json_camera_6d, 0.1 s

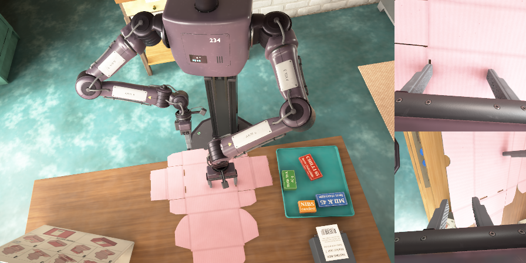R -36 51 1290, 16 87 46, 2 46 -89, 40. L 110 221 1228, 14 62 78, -99 15 6, 95. Base. Camera 1207, -12 -47 -88
{"right": {"position": [-0.036, 0.051, 1.290], "rotation": [0.987, -0.152, -0.056, 0.021, 0.461, -0.887], "gripper": 0.040}, "left": {"position": [0.110, 0.221, 1.228], "rotation": [0.075, 0.775, -0.628, -0.987, 0.147, 0.062], "gripper": 0.095}, "base": [0.000, 0.000, 0.000]}

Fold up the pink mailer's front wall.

{"right": {"position": [-0.037, 0.051, 1.292], "rotation": [0.987, -0.150, -0.062, 0.014, 0.462, -0.887], "gripper": 0.040}, "left": {"position": [0.112, 0.226, 1.238], "rotation": [0.075, 0.776, -0.626, -0.987, 0.148, 0.065], "gripper": 0.095}, "base": [0.000, 0.000, -0.001]}
